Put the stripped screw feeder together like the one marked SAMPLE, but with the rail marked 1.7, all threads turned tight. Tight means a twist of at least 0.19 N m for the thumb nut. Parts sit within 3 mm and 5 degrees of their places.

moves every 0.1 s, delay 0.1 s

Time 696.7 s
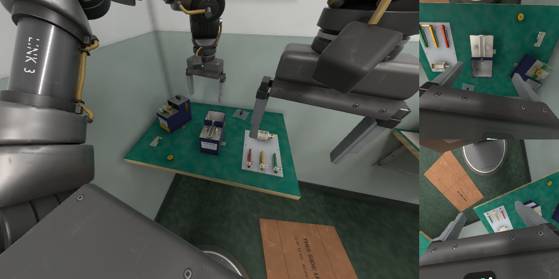C546 R535543289500600500410500544110e584469242 L499567372500600500410500544110e448492335 E526545

hold
L504503498500504500500
L510508495500510500487
L520513491500520500500
L529517487500530500484
L538520483500536500500
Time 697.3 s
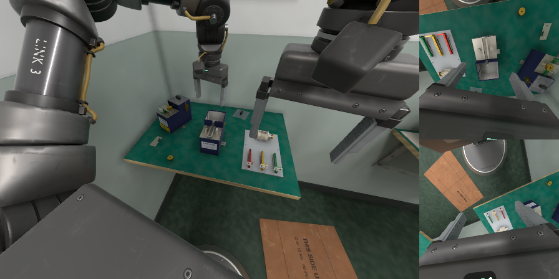C546 R535543289500600500410500544110e585469242 L504571370500600500420500561090e450493336 E526545

L543520481500539500484e534503498
L543519481500540500500e535502495
L538518482500540500486e532503495
L532517485500540499500e526509500
L526517489500539499486e521511502
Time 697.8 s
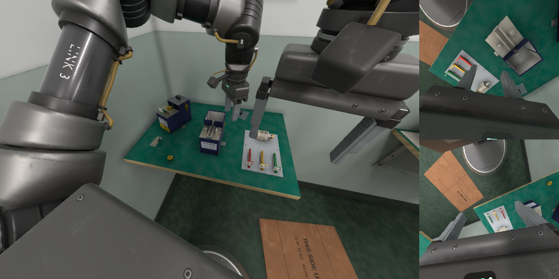C545 R535543289500600500410500544110e584469242 L524581361499600500477500597054e466495335 E526545

L523518490500540499500
L522518490500540500487
L524518489500539500500
L527518488500539500500e525512498
L528519487500540500500
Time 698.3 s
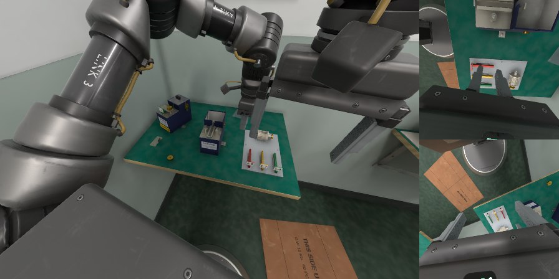C545 R535543289500600500410500544110e584469242 L537590355500600500546500589028e478499334 E526545

L528520487500540499500
L527521488500539499500e526514495
L527522488500539499500e526516495
L526525489500540500500e526521497
L524529489501540500500e525523498
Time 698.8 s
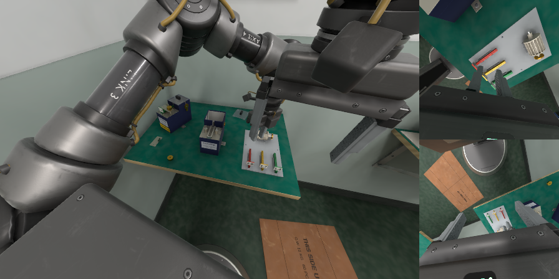C546 R535543289500600500410500544110e584469242 L551601349500600500592500538028e492506332 E526545

L522534490500538500500e522529501
L519537491500535499500e520532503
L515533494500527499500e515529503
L510525496501518499500e511524503
L506514497501509500500e506516502
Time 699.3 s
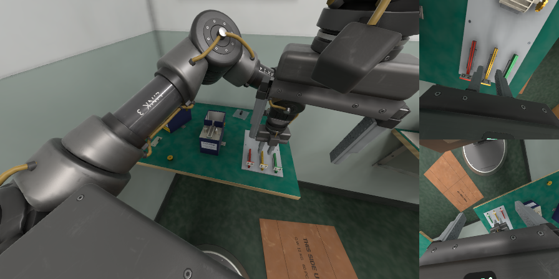C546 R535543289500600500410500544110e584469242 L561618345500600500598500481028e503521332 E526545

hold
hold
hold
hold
L499508502
L499517504
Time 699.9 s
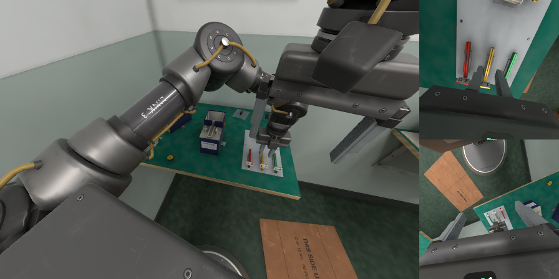C546 R535543289500600500410500544110e584469242 L562620344500600500597500476028e504525332 E526545

L499520503
L500516501500499499472
L500509500
L500503500500500500500
hold
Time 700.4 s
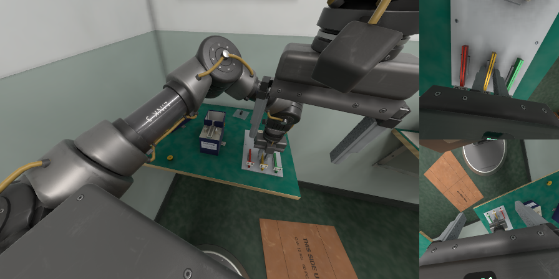C546 R535543289500600500410500544110e584469242 L561628345500600500597500477011e505530334 E526545

hold
hold
L500497500
L499487500
L498475500
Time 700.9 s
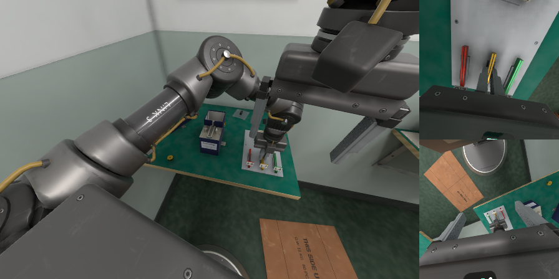C546 R535543289500600500410500544110e584469242 L561627345500600500597500476007e505530333 E526545

L491464503
L482460507
L470460512
L460463516
L450466521
